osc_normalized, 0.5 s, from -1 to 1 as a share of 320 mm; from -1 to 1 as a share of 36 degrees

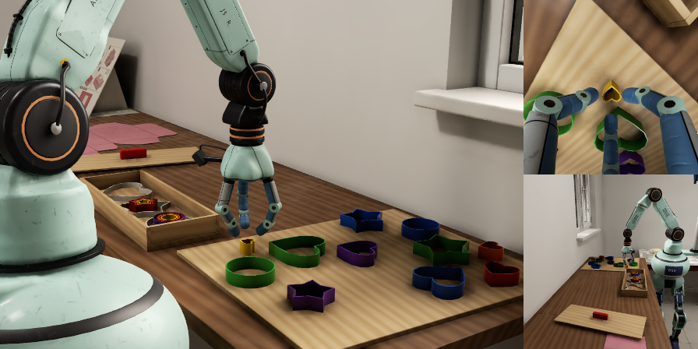R 84 -395 901, 0 1 -100, 11 -99 -1, 34, tips 0 -25 147, 22 12 147, -21 13 147. Base. Camera -955 249 1325, 81 -53 -26, -54 -84 0

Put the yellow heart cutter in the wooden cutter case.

[0.005, -0.003, -0.087, 0.000, 0.000, 0.000, 0.55, 0.000, 0.009, 0.000, -0.005, -0.004, -0.001, 0.007, -0.005, 0.000, 0.000, 0.000, 0.000]
